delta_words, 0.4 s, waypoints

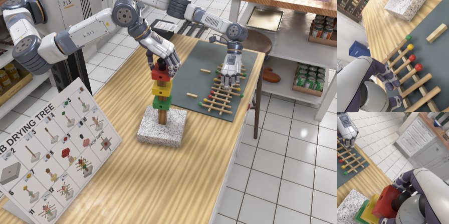R -16 591 804, 0 100 0, 99 0 -16, 53, tips 16 14 124, 20 83 125, 4 81 125, -13 82 122, -28 79 109. L 260 822 995, 16 99 -6, 40 0 92, 14, tips 15 -32 125, 24 -61 125, 6 -62 125, -10 -40 66, -21 -39 59. Base. Camera 882, 0 70 71, 100 -1 0

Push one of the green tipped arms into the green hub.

R left 2 up 1 ccw 23 close 16t501534491i500478497m500488498r500495499l500498500 L right 0 tipaway 0t500501500i500500500m500500500r500500500l500500500 B500500500
